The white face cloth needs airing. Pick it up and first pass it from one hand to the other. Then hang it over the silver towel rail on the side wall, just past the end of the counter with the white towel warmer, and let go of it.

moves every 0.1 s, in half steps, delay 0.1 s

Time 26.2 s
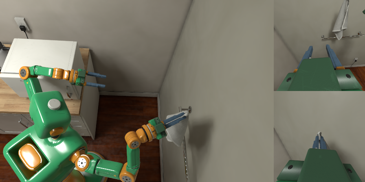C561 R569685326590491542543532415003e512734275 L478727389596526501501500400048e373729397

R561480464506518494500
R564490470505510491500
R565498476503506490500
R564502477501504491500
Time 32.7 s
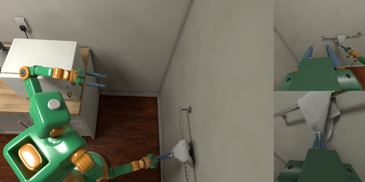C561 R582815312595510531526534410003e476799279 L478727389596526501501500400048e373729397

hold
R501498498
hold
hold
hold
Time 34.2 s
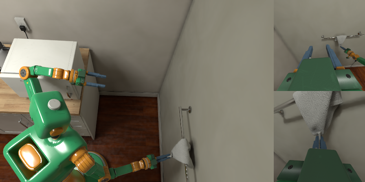C561 R582820312594510531526534410003e478798279 L478727389596526501501500400048e373729397

hold
hold
hold
R498500499500500500510
R498500499500500500506
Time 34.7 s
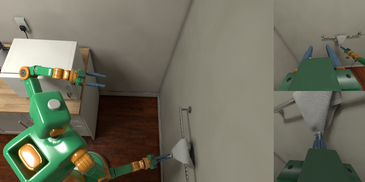C561 R582820312594510531526534410003e478798279 L478727389596526501501500400048e373729397

hold
hold
R498498499500500500525
hold
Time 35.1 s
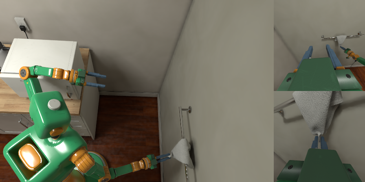C561 R582821312594510531526534410009e478798279 L478727388596526501501500400048e373729397

hold
hold
R495500497500500500521
R485500494
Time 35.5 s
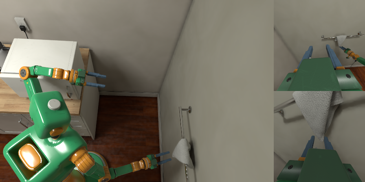C561 R582820312594511531526534410034e479798279 L478727388596526501501500400048e373729397

R471498490502500501510
R449496484
R431496476501500498507
R419494471
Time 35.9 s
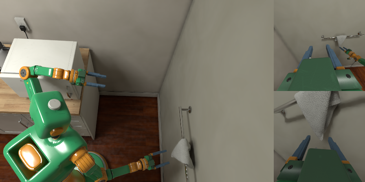C561 R576821310594511532526534410064e472799276 L478727389596526501501500400048e373729397

R417494472501500498506
R419494471
R429496475500502500503
R446498482
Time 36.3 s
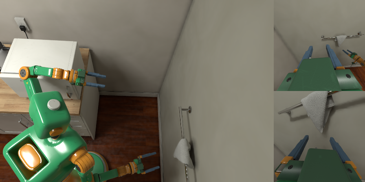C561 R559820304594511532526534410077e455799270 L478727388597526501501500400048e373729397

R465498489501500498500
R485500494
hold
R498500499
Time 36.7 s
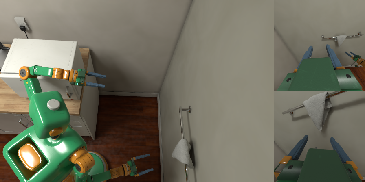C561 R551819302594511531526534410080e448797268 L478727389596526501501500400048e373729397

hold
R498500499
hold
hold
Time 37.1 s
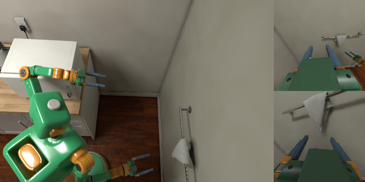C561 R551819302594510531526534410080e448797268 L478727389596526501501500400048e373729397

hold
hold
hold
hold
